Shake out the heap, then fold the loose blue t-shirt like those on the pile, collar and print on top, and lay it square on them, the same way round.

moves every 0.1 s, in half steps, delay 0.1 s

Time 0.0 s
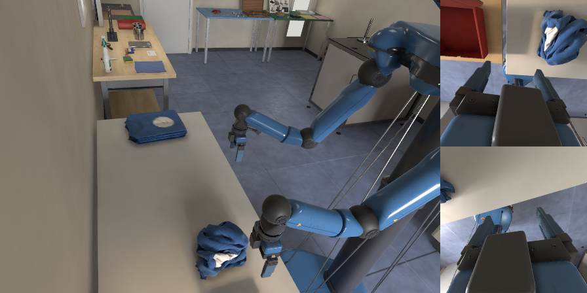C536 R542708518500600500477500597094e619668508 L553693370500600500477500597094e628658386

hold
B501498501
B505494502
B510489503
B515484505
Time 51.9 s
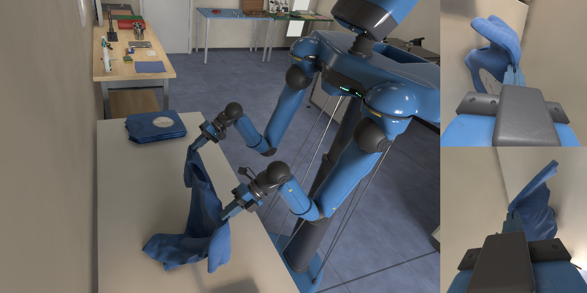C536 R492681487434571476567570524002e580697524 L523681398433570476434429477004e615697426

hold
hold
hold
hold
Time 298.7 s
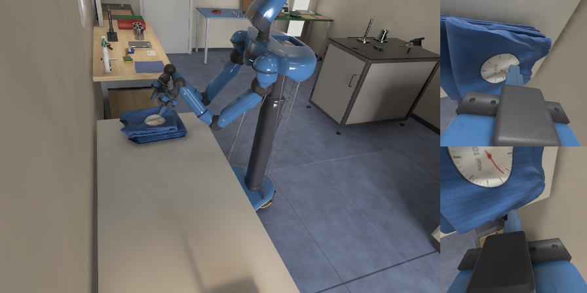C536 R412722659451585482423448464000e497725687 L431722618449585489423449462000e519724611

R536502513500500504540 L541506509499500503540
R543508515501500502540 L548510511499500503540
R547512515501500502529 L550512512499498503527
R549516515 L550518512
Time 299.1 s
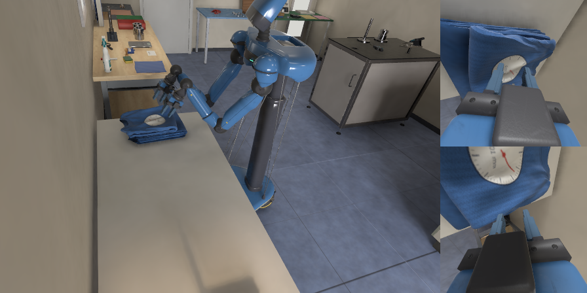C536 R421723662450584482424447464048e503730689 L441724620447584488424447463049e526728611

R548520511 L547524513
R538522508 L538526513499500498500
R528524506 L528526510
R520520502501500497500 L520522507499500498500
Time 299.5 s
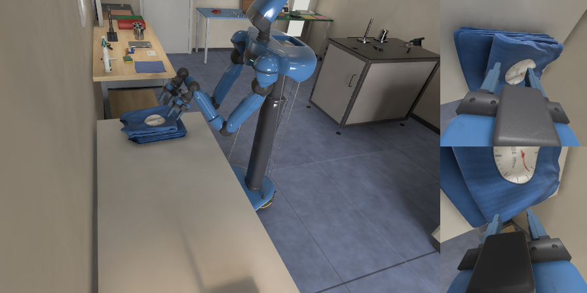C536 R430728664449584482424446464055e513735692 L450729623447584487424447462055e536733611

R515514500 L513516505
R509508501 L506508504499500498500
hold
hold
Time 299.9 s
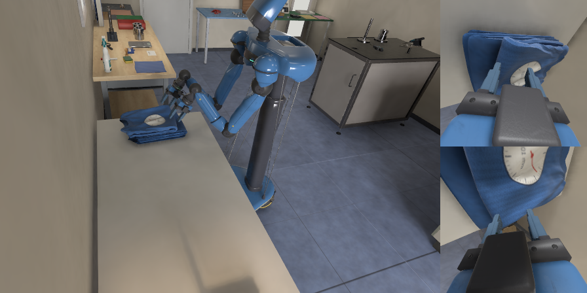C536 R433730664450585482424447463055e517737693 L453732624448585487424447462055e539735611

hold
R505502502499500498500 L502504499499500498500
R510506504 L504510500500500496500
R514510507500502496500 L506516504501500493500
R519512510502502495500 L506520504501498493500
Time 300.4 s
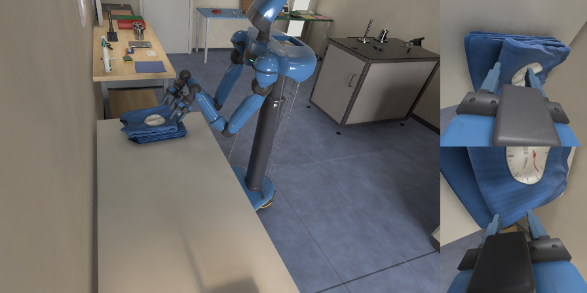C536 R435731665451585482423448464055e518737693 L453733624450586487422449462055e539735611

R518518508502500495500 L505526502501500493500
R514526507501500493500 L505528502501500491500
R511536506503500492500 L503530501501500491500
R508542503503500492500 L500530500501500493500
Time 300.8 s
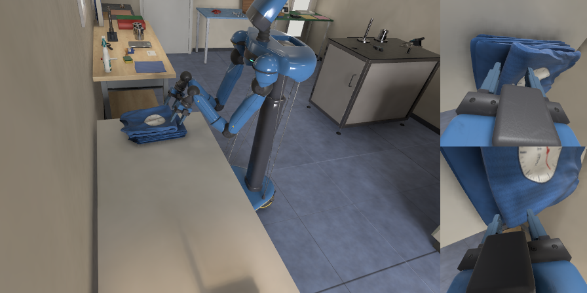C536 R438736667455588484420452464055e521738695 L454739624456589487420455462055e540735611

R503536501503500492500 L499528498500500494500
R500528500503500492500 L497520499500500494500
R499520498501500493500 L497514499502500495500
R497514499501500493500 L497510499502500495500
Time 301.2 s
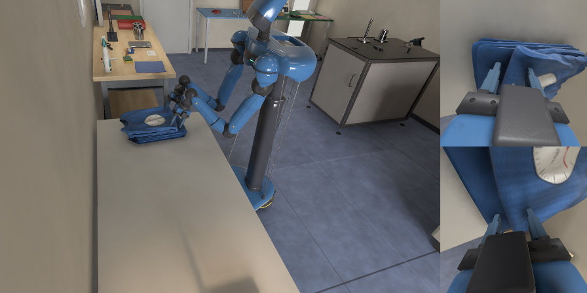C536 R439744667460591486418458462055e523739695 L454744624461591487417459462054e540735610

R496510500502500495500 L497510497
R496506500502500495500 L495508498501500497500
R497504499
hold
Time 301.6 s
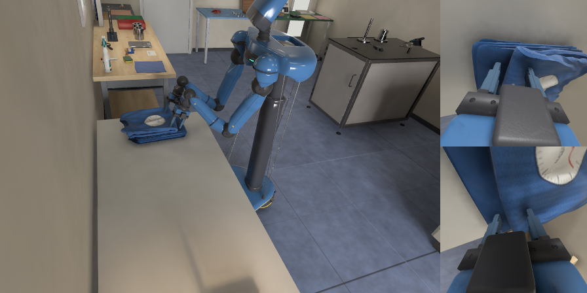C536 R438746667464592487416462462055e521738695 L454746624464592488416462461055e539735610

hold
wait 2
R495498498500500500460 L497500499499500503460
R491496495500500500460 L495498498499500503460
R490500496500500500460 L492500497500500500460
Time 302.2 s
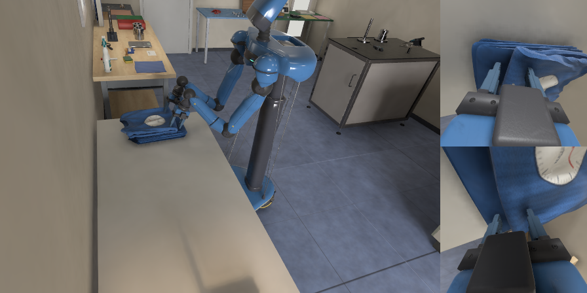C536 R438746667464592487416462462055e520738694 L453746624463592488416462461055e539735610

R490504496 L490502496
R490504496 L490504496
R490504496 L492504497501500502460
R494502496501500502490 L495504498501500502490
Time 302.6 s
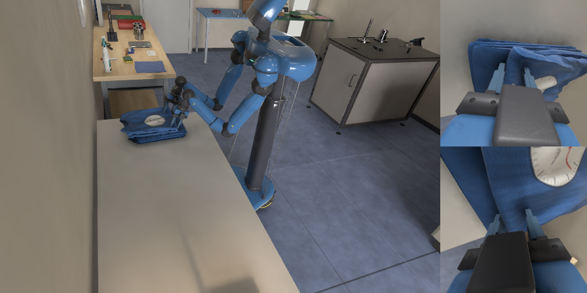C536 R436746666465593487416462462043e519737694 L452746623464592488416462461031e537734610

R497502499501500502490 L499502498500500500492
R500502500500500500490 L500502500499500498492
R500502500498500501490 L500502500500500500494
R497502499498500501490 L500504500500500500495
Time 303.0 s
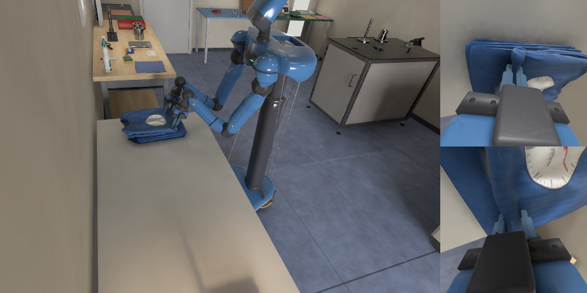C536 R435746665464592487416462462033e518737694 L451746623463592488416461461010e537734610

R497500499500500500500 L500504500499500498495
R500500500500500500490 L500504500499500498495
R500500500500500500490
R498502501500500500492
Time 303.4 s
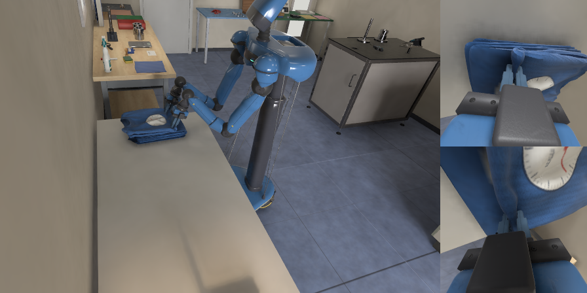C536 R435746665464592486416461462015e519737694 L451746623463592488417461461009e537734610

R498502501500500500492
R498502501500500500492
hold
R500502500502500499495
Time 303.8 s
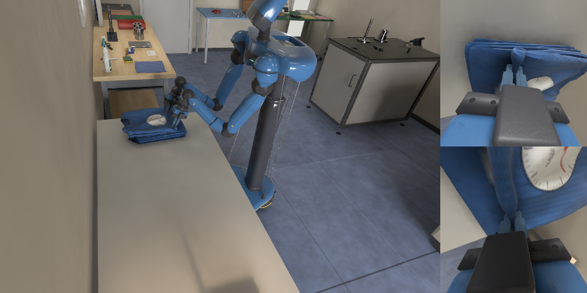C536 R435746665463592486416461462011e519737694 L451746623462592488417461461009e537734610

R500504500502500499495
R497504499499500498495
hold
hold
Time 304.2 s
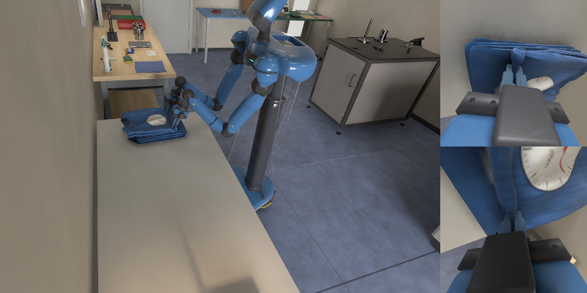C536 R435746665464592486416461462010e519737694 L451746623462592488417461461009e537734610

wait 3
R498504501501500502500 L500504500502500499500
R498502501
R500500500501500502500 L501502502500500500500
R501498502500500504500 L503500501499500503500
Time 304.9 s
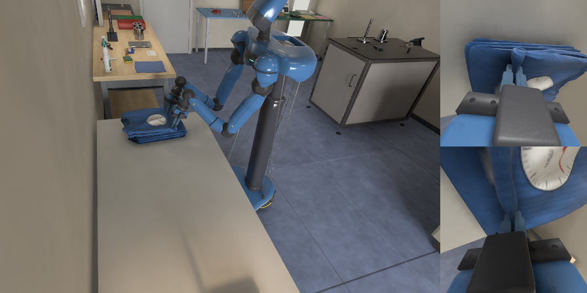C536 R435745665463592486417460462010e519737694 L451745623462592488417460461009e538734610

R501496502499500507500 L503498503500500504500
R503494503499500507500 L506496504498500505500
R509494505497500510500 L510494504497500508500
R511492506496500512500 L514492507497500510500
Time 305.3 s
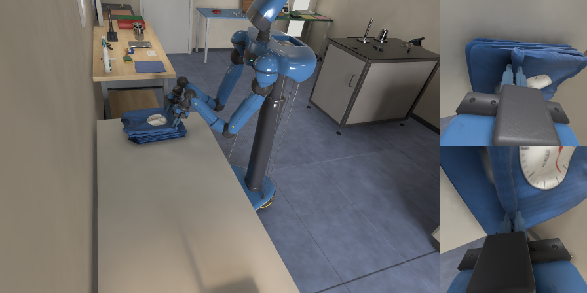C536 R435744666458590485419456462009e521738694 L452744623458590487419456462009e539735610

R515494509496500512500 L520494511496500512500
R515496511496500512500 L522498512495500513500
R515498511495500513500 L519500510496500512500
R515500509496500510500 L515500509496500510500
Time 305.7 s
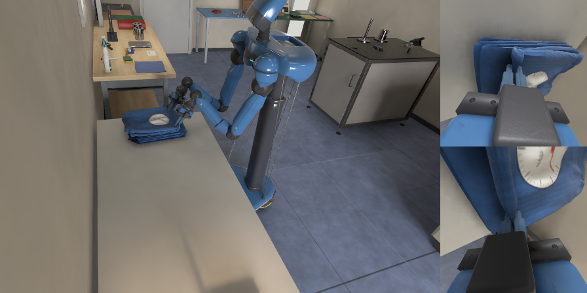C536 R438743668450585483423447464009e528740697 L456744626450585484423448463008e546738610

R512502508497500510500 L514502507496498510500
R509502505497500510500 L511502506497500510500
R508502503497500508500 L508502503497500508500
R508502503497500508500 L505502502497500508500
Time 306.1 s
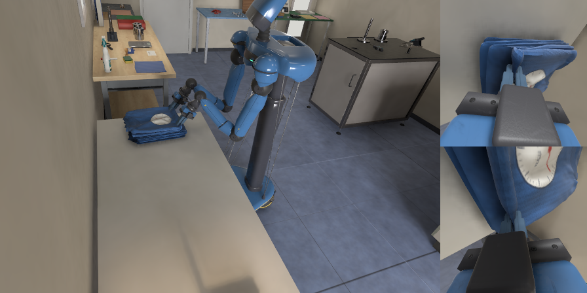C536 R441744669444580481427441465009e536742700 L458744627444581482427441464008e552739609

L505502502
L503500501
hold
hold
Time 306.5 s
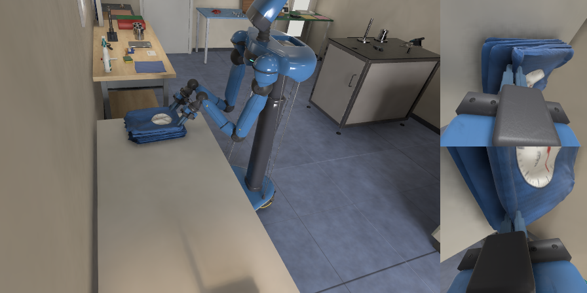C536 R441744669442579480429438466009e540742701 L459744627442579481429439465008e554740608

hold
hold
R503496501500498500532 L503496501500500500533
R505494502 L505494502
R505494502 L508492503
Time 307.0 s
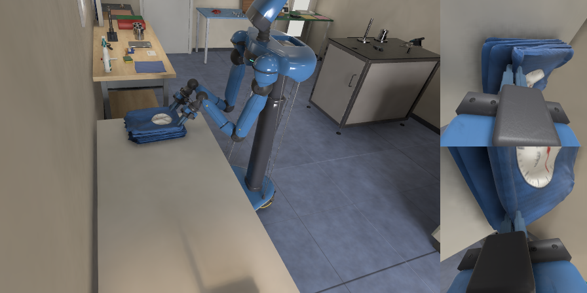C536 R442744669442579479429439465009e539742701 L459744627442579481429439465008e554740608

R505494502497500499500 L505492502
R505492502 L503492503
R505492502 L503492503
R505492502502500499500 L505494502499500498500
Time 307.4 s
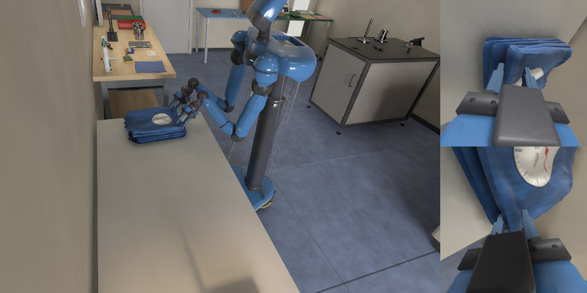C536 R443742670442579478429438466041e539742701 L460742628442579481429439465041e554740608

R508492503 L510494503
R511492506501500497500 L513492505
R516492507 L516492507501500497500
R516490508 L516490508503500497500
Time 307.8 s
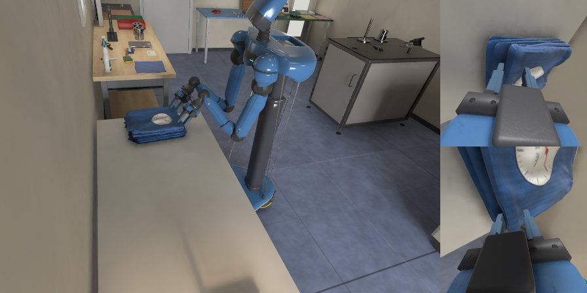C536 R445741671443580479428440465041e539742701 L463741629442580481428440465041e554740609

R519488510501500497500 L517488510504500498500
R517486510 L519484510504502498500
R517484510501500497500 L518484508504502498500
R515482509 L515480505504500498500
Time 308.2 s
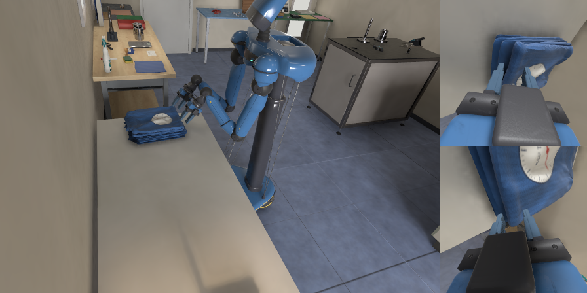C536 R449738673444580480427441465041e540742701 L467738631444581483427442464041e554740609

R510478509501500497500 L514478503504500498500
R506476509 L510476503504502500500
R503476507501500497500 L507476501504502500500
R502484506 L504484500
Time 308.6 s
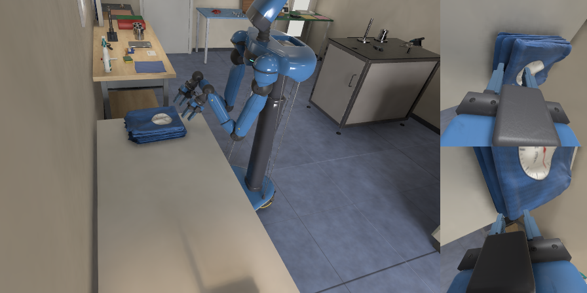C536 R451733675446581480426442465041e538742701 L469733632444581487427443463041e554740610

hold
hold
hold
R497498499496504502513
R496498500492508501500
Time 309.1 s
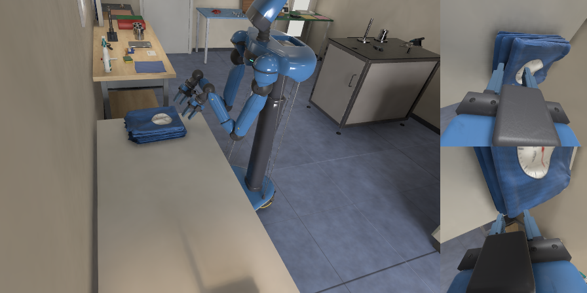C536 R451732675446582480426443465041e536742700 L470732632444582487426443463041e553739610

R493498503487510501500
R491496504487512499500
R486494503485514495500
R483494505481516490500
